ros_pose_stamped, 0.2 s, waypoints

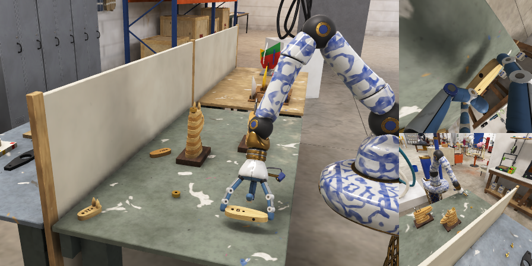R 428 231 37, 1 51 -86, 1 86 51, 103, tips 0 28 100, 67 33 148, -67 36 148. Base. Camera 310 1185 627, 26 -90 -35, -96 -28 3
pose: {position: {x: 0.4277, y: 0.2312, z: 0.0370}, orientation: {x: 0.005, y: 0.965, z: 0.263, w: 0.001}}
gripper: {position: 0.1026}
thumb: {thumb_x: 0.0000, thumb_y: 0.0277, thumb_z: 0.0998}
index: {index_x: 0.0667, index_y: 0.0334, index_z: 0.1479}
middle: {middle_x: -0.0666, middle_y: 0.0357, middle_z: 0.1483}
base: {forward: 0.0000, left: 0.0000, turn_left: 0.000}

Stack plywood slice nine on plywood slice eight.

pose: {position: {x: 0.4298, y: 0.1827, z: 0.0588}, orientation: {x: 0.057, y: 0.963, z: 0.262, w: 0.011}}
gripper: {position: 0.0881}
thumb: {thumb_x: 0.0000, thumb_y: 0.0276, thumb_z: 0.0999}
index: {index_x: 0.0513, index_y: 0.0307, index_z: 0.1510}
middle: {middle_x: -0.0497, middle_y: 0.0321, middle_z: 0.1515}
base: {forward: 0.0000, left: 0.0001, turn_left: 0.000}
